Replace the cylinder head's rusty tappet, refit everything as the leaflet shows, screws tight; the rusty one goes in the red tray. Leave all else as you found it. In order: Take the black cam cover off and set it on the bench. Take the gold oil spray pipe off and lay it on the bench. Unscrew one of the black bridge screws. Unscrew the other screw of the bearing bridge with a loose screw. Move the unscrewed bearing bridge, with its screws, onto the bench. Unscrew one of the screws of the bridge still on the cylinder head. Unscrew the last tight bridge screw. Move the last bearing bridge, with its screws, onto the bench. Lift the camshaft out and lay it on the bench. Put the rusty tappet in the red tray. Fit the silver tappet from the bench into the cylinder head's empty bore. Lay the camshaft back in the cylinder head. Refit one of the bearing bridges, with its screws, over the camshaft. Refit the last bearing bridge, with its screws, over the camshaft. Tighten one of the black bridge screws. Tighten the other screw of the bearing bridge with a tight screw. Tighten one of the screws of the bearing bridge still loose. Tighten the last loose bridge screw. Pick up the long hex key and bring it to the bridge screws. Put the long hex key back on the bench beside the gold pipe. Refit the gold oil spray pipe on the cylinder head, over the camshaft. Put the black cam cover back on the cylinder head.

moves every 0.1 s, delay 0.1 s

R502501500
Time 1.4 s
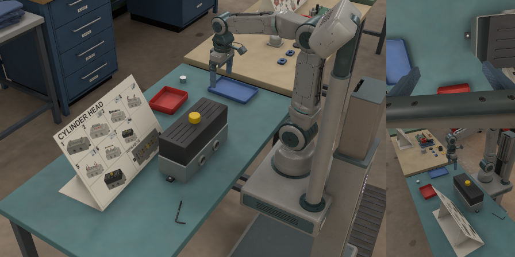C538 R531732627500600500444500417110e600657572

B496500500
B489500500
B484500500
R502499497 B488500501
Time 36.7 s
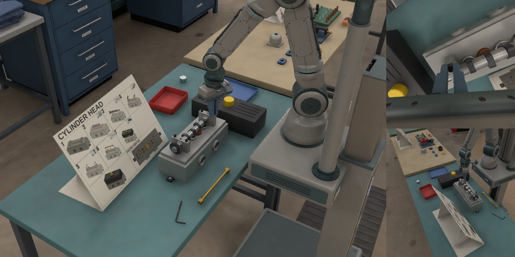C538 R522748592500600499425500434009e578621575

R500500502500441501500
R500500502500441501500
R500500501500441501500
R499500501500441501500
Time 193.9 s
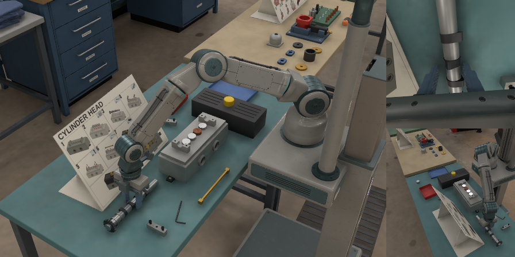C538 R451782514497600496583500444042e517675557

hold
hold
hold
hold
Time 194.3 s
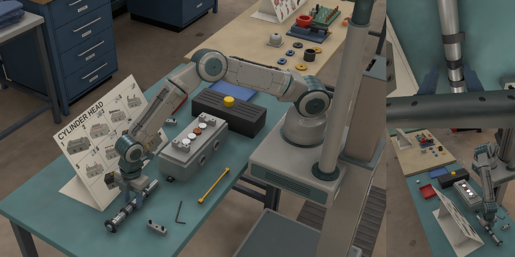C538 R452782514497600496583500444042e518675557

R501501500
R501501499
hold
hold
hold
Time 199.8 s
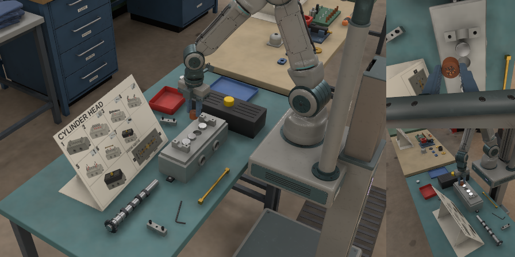C538 R504745592500600500579500439031e572626590

R485505549500506500500
R484509554500507500500
R483513556500507501500
R482515556501508501500
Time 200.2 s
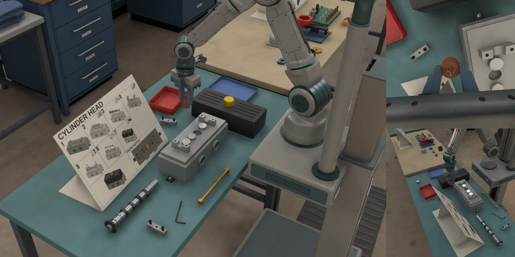C538 R496747614501600499572499431031e567631600

R482516556501508501500e476531534
R482517555500507500500
R483518554500508500500
R484519550501508501500
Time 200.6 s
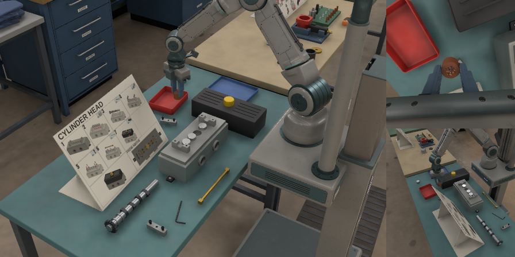C538 R488755639501600499564499423031e559642614

R485519545501507501500
R487519537501506501500
R490520531501505501500
R495518521501504501500
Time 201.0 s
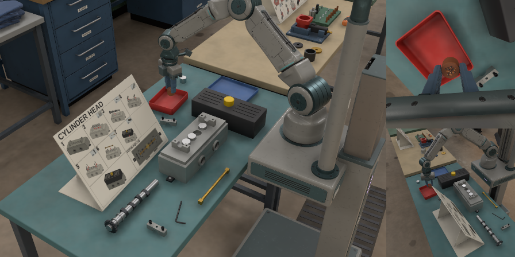C538 R481764658500600499556499417031e552655624

R498515511
R499509504500501500500
hold
hold
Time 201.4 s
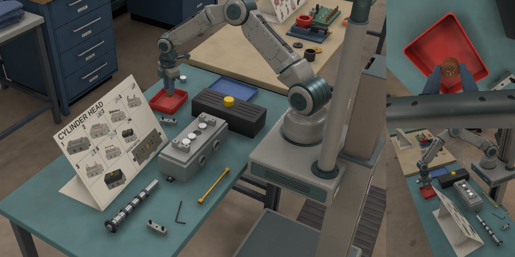C538 R479769663500600500553500415031e549662628

hold
hold
hold
R501500499
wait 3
R502507499
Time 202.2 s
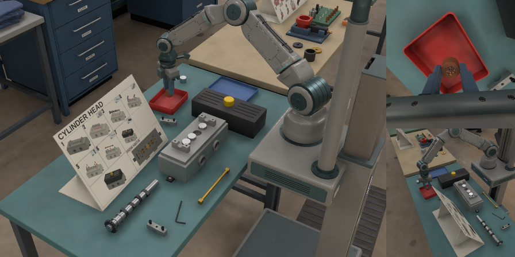C538 R479769663500600500553500415031e549662628

R502515498
R501520499
R501520499
R502515499
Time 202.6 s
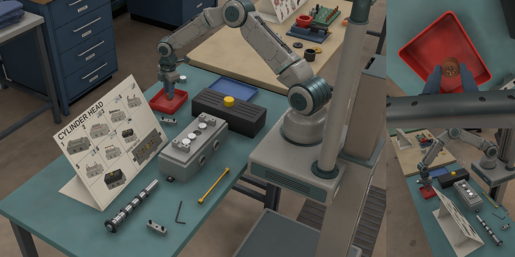C538 R479774662500600500553499415031e547665629

R502510499
R502505499
hold
hold
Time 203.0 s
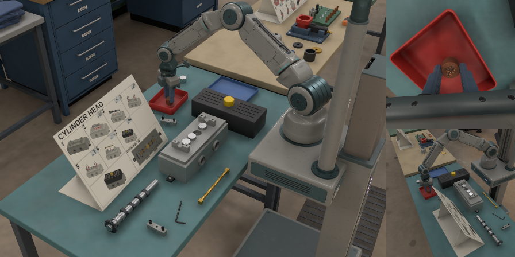C538 R479779662500600500553500415031e546667629

R501501500500500500515
hold
hold
hold
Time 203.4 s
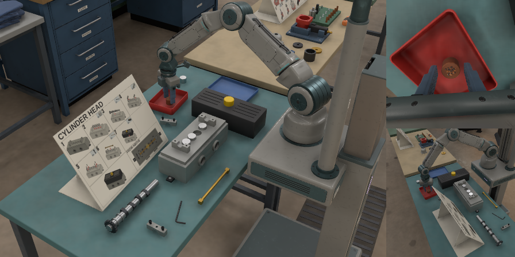C538 R479779662500600500553500415046e546668629

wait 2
R502489499
R502478500
R504475505500498500500
R506478512500495500500
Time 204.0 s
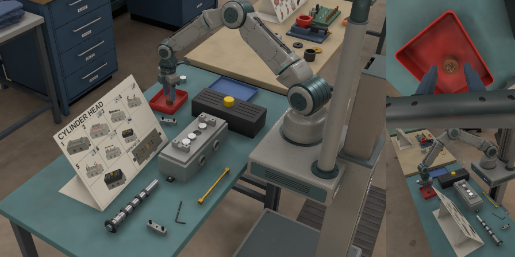C538 R480774662500600500553500415046e547665628

R509482524500493500500
R513485535500491500500
R518490546500489500500
R521494553500487500500
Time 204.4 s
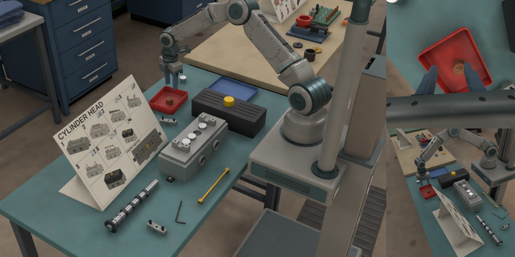C538 R483766672500600500562500421046e552664632

R521498555500487501500
R520501553500488501500
R519506546500489500500
R515510536500491500500
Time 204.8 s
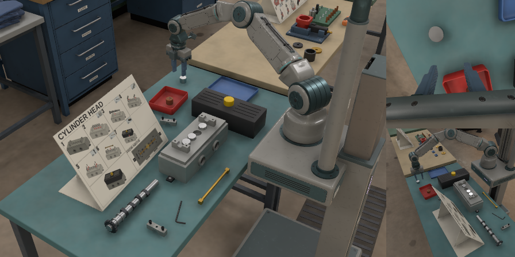C538 R491764696500600499576500435046e557673642

R510514523501493500500
R507515512501495500500
R504510504
hold
